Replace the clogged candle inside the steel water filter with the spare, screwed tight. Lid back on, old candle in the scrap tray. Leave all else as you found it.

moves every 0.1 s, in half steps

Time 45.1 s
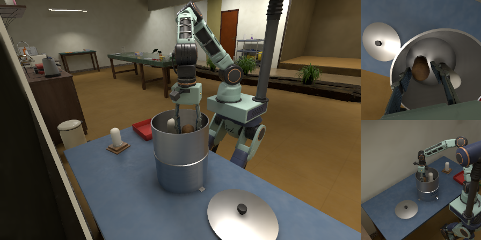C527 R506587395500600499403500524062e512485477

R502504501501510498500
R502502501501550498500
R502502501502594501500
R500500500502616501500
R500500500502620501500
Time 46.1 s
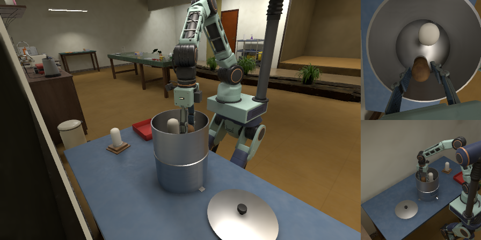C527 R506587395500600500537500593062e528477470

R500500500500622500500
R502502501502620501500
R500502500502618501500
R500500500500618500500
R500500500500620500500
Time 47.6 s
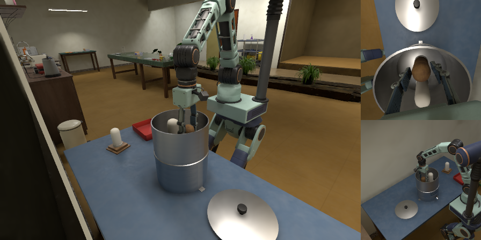C527 R507588395500600500433500426062e545474461

R501500498500620500500
R500500500500618500500
R500500500501620503500
R500502500501614503477e510500494
R500502500500572500500
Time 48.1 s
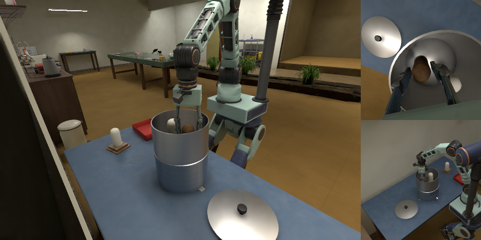C527 R507588395500600500402500522058e549474458

hold
hold
hold
R500500500500500500500
R500500500500492500500
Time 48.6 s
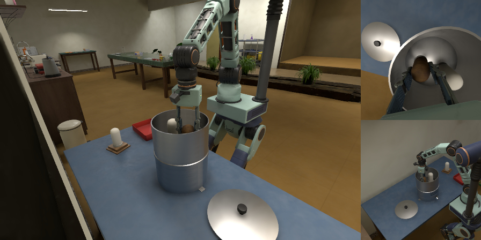C527 R507588395500600500403500525049e549474458

R500500500500450500500
R500498500500404500500
R500500500500384500500
R500500500500380500500
R502500501501378498500
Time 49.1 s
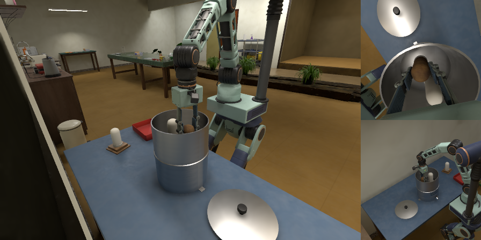C527 R506588395500600500421500439049e546474460

R502500501501378498500
R502500501501378498500
R502500501501380498500
R502500501501380498500
R502500501501380498500
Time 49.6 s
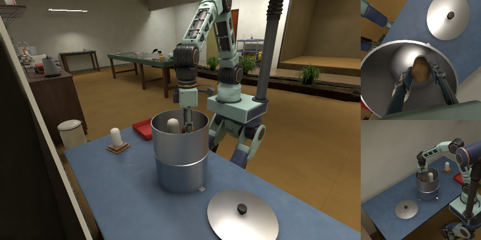C527 R506588395499600499521500402049e542474463

R502500501501378498500
R504500502501380498500
R503500504501378498500
R501500503501378498500
R501500503503380499500
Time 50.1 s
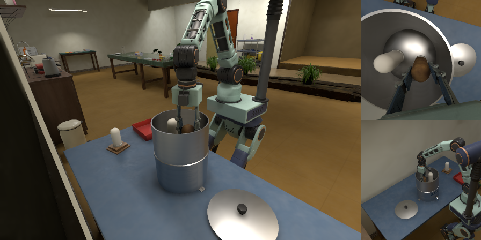C527 R506588395499600499594500466049e537475465

R501498503503380499500
R501498503503380499500e470508514
R501498503501378498500
R500496504501380498500
R498496504501380498500
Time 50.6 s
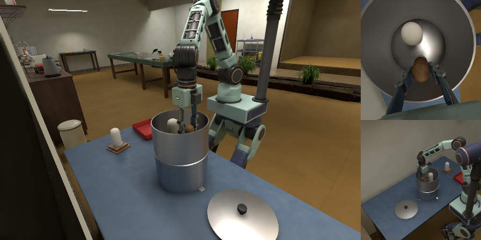C527 R507588395500600500563501578049e530477469

R499494502501380498500
R499494502501380498500
R499492502501378498500
R499492502501378498500
R499492502501380498500
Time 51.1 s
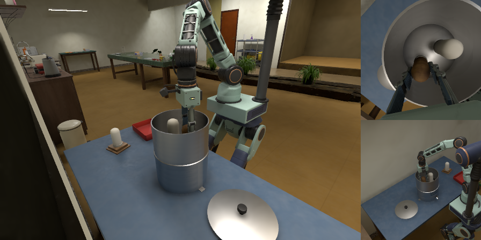C527 R507588395500600500457500590049e522480473

R499492502500380500500
R500492500500378500500
R500492500500386500500
R500492500500430500500
hold
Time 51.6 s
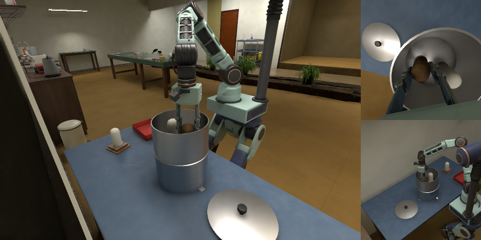C527 R506587395500600500403500525049e513485476

hold
hold
R500480500e498500508
R500454500500506500500e496498516
R499424502500518500500e507490522
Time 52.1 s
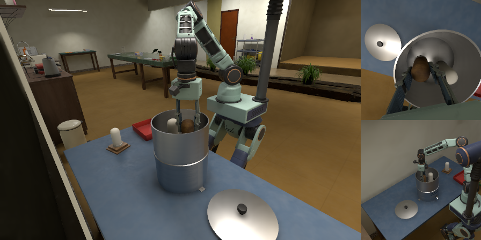C527 R506580395500600500404500528049e513485478

R500404500501530498500e525478517
R500388500501538498500e541470512
R495386504500540500500e545470510
R487404520500538500500
R476430542500538500500
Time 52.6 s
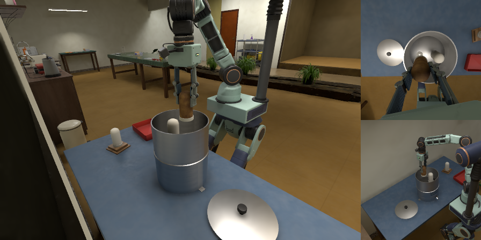C527 R505553398500600500419500559049e523477483

R459462569500540500500
R445484591502540501500
R439494604502540501500
R438498605500540500500
R440500606501540498500
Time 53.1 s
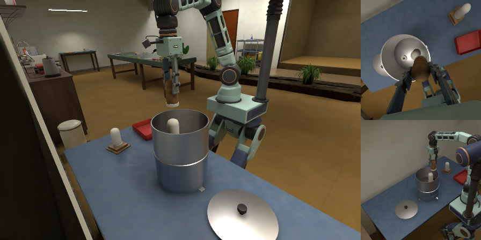C527 R491550421500600499444501583049e536470496

R438500605503540499500
R438498605502540501500
R440500606502542501500
R441506604505542503500
R440518602506542505500
